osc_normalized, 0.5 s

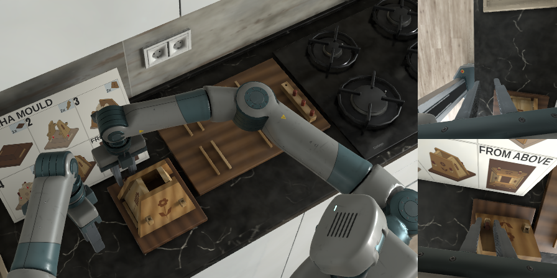R 651 149 99, 0 0 -100, -17 -99 0, 28. L 508 332 206, -24 1 -97, 97 0 -24, 33. Base. Camera -41 471 1430, 40 -36 -84, -66 -75 1

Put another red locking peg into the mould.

[0.113, -0.303, 0.301, 0.000, 0.000, 0.000, 0.56, 0.000, 0.002, -0.001, 0.000, 0.000, 0.000, 0.49, 0.000, 0.000, 0.000]
